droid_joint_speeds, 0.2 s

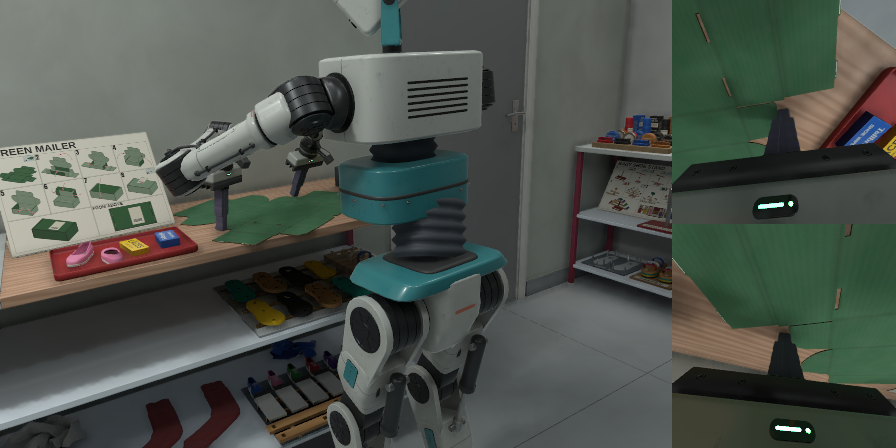R joints 82 14 -98 52 -108 51 -143, 723 -107 866, 50 9 -86, -17 99 0, 0. L joints 57 39 -57 92 58 -99 72, 521 250 863, 11 8 -99, -49 87 1, 0. Torso joints 374. Base. Camera -815 770 1253, 80 -54 -28, -57 -82 -6

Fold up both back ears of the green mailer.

[0.06, 0.15, 0.08, 0.01, 0.40, 0.47, -0.38, 1.00, 0.17, -0.17, -0.07, -0.47, 0.03, 0.16, -0.75, 1.00, 0.000, 0.000, 0.000, 0.00]
